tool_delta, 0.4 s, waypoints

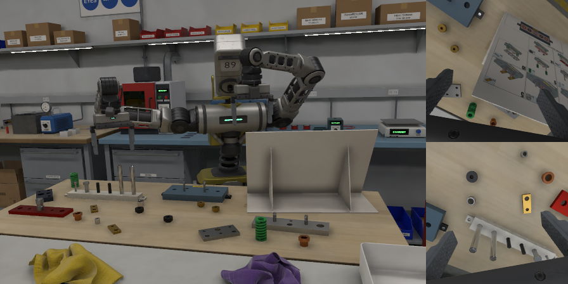R -344 246 1221, 0 100 0, -89 0 -45, 110. L 126 169 1233, 0 100 0, 99 0 12, 110. Base. Camera 467, -1 19 98, 100 4 0

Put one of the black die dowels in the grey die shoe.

R499501500 L500499500 B514499372
